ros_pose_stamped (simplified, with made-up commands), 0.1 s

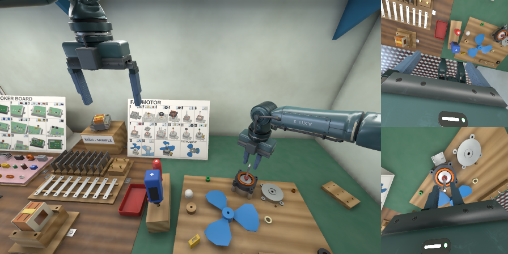R 556 -198 155, 0 -1 -100, -64 -77 1, 28. L 459 205 440, 0 0 -100, 0 -100 0, 110. Base. Camera 118 5 588, 84 4 -54, 5 -100 0
right_pose: {position: {x: 0.5564, y: -0.1976, z: 0.1550}, orientation: {x: 0.941, y: -0.338, z: 0.004, w: 0.005}}
right_gripper: {position: 0.0278}
left_pose: {position: {x: 0.4589, y: 0.2048, z: 0.4396}, orientation: {x: 1.000, y: 0.001, z: 0.000, w: 0.000}}
left_gripper: {position: 0.1100}
base: {forward: 0.0000, left: 0.0000, turn_left: 0.000}

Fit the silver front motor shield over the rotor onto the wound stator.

right_pose: {position: {x: 0.5529, y: -0.2137, z: 0.1806}, orientation: {x: 0.951, y: -0.308, z: 0.026, w: 0.012}}
right_gripper: {position: 0.0678}
left_pose: {position: {x: 0.4590, y: 0.2047, z: 0.4396}, orientation: {x: 1.000, y: 0.001, z: 0.000, w: 0.000}}
